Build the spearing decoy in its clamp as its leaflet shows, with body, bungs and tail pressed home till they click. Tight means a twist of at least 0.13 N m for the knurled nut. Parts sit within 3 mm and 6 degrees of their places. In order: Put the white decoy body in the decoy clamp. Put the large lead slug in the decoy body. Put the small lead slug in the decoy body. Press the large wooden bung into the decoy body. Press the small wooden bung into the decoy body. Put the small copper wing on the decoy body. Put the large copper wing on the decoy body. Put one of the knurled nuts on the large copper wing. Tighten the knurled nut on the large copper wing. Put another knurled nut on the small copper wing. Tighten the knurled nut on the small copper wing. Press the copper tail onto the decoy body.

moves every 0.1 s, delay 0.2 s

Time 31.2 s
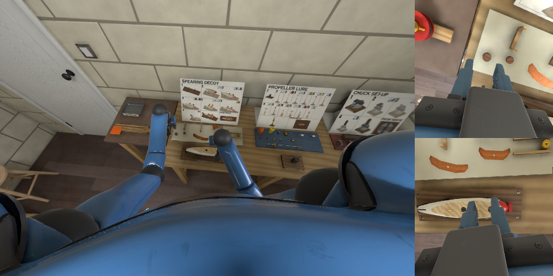C561 R516677342498592539600500505025e551651253 L442691375499597525600499506035e444639282

R547496507501505499500 L502524502507502501500
R547496507501504499500 L501517501505502500500
R547498507501504499500 L501509501
R546500507501504500500
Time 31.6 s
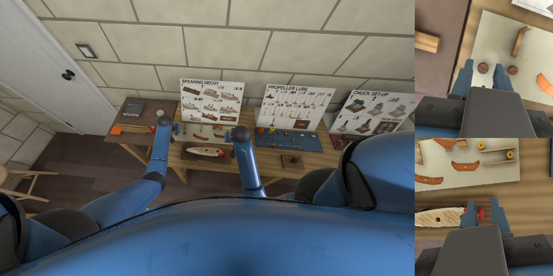C561 R536674345501592540600500498025e553651250 L444704376499593536600500501035e445642276

R541504506501504500500
R533508505501504499500
R523511503501503499500
R515510502
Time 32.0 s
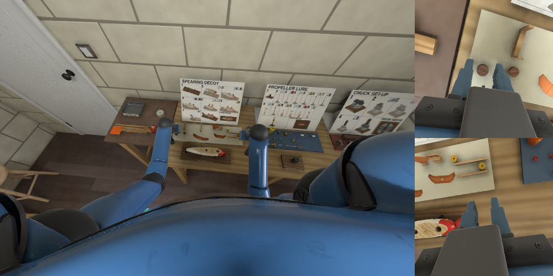C561 R555675348502591541600501493025e551651249 L444706377500593538600500501035e445643275

R507506501
R502502500
hold
hold
